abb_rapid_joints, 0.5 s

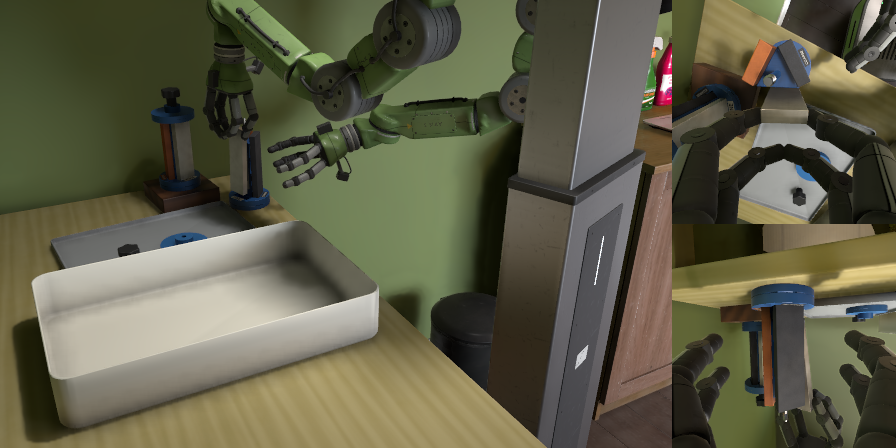R joints -21 -2 -4 86 84 -41 -162, 498 108 81, 53 79 -31, -83 55 0, 115, tips 18 -66 147, 18 65 147, -18 65 147, -18 -65 146. L joints 3 0 40 79 119 148 120, 525 221 177, 10 1 -100, -99 -6 -10, 33, tips 19 24 146, 18 -25 146, -18 -5 141, -18 6 141. Torso joints 803. Base. Camera -529 1033 580, 62 -66 -42, -73 -68 0
T_ROB_R: MoveAbsJ [-20.6,-2.5,-3.7,85.7,84.4,-41.0,-162.4], vmax, fine, tool0;
T_ROB_R: g_MoveTo 114.8;
T_ROB_R: Set_thumb [18.4,-65.6,146.9];
T_ROB_R: Set_index [18.4,65.2,146.7];
T_ROB_R: Set_middle [-18.4,65.2,146.7];
T_ROB_R: Set_ring [-18.4,-65.3,146.4];
T_ROB_L: MoveAbsJ [2.8,-0.2,39.7,79.0,119.0,148.5,120.1], vmax, fine, tool0;
T_ROB_L: g_MoveTo 33.4;
T_ROB_L: Set_thumb [18.6,24.5,146.3];
T_ROB_L: Set_index [18.4,-25.0,146.4];
T_ROB_L: Set_middle [-18.4,-4.9,140.6];
T_ROB_L: Set_ring [-18.4,5.7,140.8];
Set_torso [803.0];
Set_base [0.0,0.0,0.0];

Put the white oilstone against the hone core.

T_ROB_R: MoveAbsJ [-20.6,-2.5,-3.7,85.8,84.3,-41.0,-162.2], vmax, fine, tool0;
T_ROB_R: g_MoveTo 114.6;
T_ROB_R: Set_thumb [18.4,-65.5,146.9];
T_ROB_R: Set_index [18.4,65.2,147.1];
T_ROB_R: Set_middle [-18.4,65.2,147.1];
T_ROB_R: Set_ring [-18.4,-65.2,147.1];
T_ROB_L: MoveAbsJ [2.7,-2.0,36.5,83.6,124.3,143.9,124.7], vmax, fine, tool0;
T_ROB_L: g_MoveTo 18.4;
T_ROB_L: Set_thumb [18.6,-2.1,135.5];
T_ROB_L: Set_index [17.4,11.9,129.4];
T_ROB_L: Set_middle [-18.4,10.6,131.9];
T_ROB_L: Set_ring [-18.4,-10.5,132.1];
Set_base [-0.2,0.0,0.0];
